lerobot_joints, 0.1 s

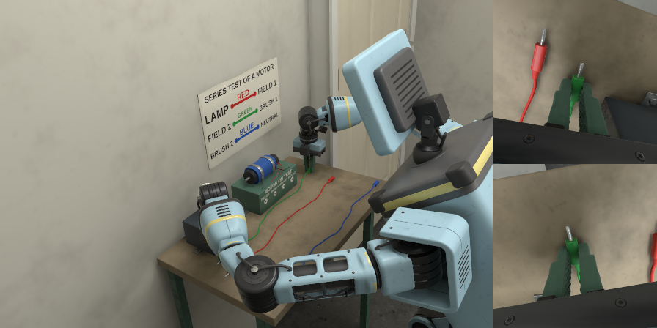R joints 136 32 -105 68 -79 84 -60, 654 -257 22, 0 0 -100, -100 -8 0, 11. L joints 116 43 -70 81 80 -101 131, 612 300 23, 0 0 -100, 100 7 0, 11. Torso joints 258. Base. Camera -124 1005 872, 57 -66 -48, -79 -61 -10
{"right_j1.pos": 135.6, "right_j2.pos": 32.2, "right_j3.pos": -104.7, "right_j4.pos": 68.0, "right_j5.pos": -79.0, "right_j6.pos": 84.2, "right_j7.pos": -60.4, "right_grip.pos": 10, "left_j1.pos": 115.7, "left_j2.pos": 42.5, "left_j3.pos": -70.3, "left_j4.pos": 81.5, "left_j5.pos": 80.2, "left_j6.pos": -101.4, "left_j7.pos": 130.9, "left_grip.pos": 10, "t1.pos": 257.7, "forward.pos": 0.0, "left.pos": 0.0, "turn_left.pos": 0.0}

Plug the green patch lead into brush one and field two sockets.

{"right_j1.pos": 138.1, "right_j2.pos": 33.0, "right_j3.pos": -103.5, "right_j4.pos": 70.2, "right_j5.pos": -78.3, "right_j6.pos": 87.0, "right_j7.pos": -64.7, "right_grip.pos": 0, "left_j1.pos": 118.4, "left_j2.pos": 41.4, "left_j3.pos": -69.9, "left_j4.pos": 84.1, "left_j5.pos": 82.0, "left_j6.pos": -103.5, "left_j7.pos": 127.3, "left_grip.pos": 0, "t1.pos": 257.1, "forward.pos": -0.2, "left.pos": 0.0, "turn_left.pos": 0.0}
